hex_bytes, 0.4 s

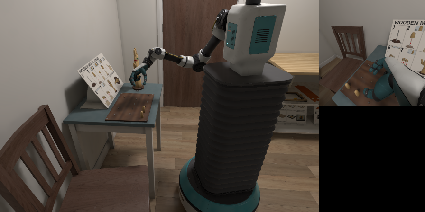R -134 472 1109, 9 76 -65, -99 0 -13, 47, tips 15 16 124, 23 78 125, 6 78 125, -10 41 66, -21 39 60. Base. Camera 1366, -1 50 87, 100 2 0

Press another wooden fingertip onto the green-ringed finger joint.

70975FBCC87F833759827800800800800800800800800800800800800800800800800800800
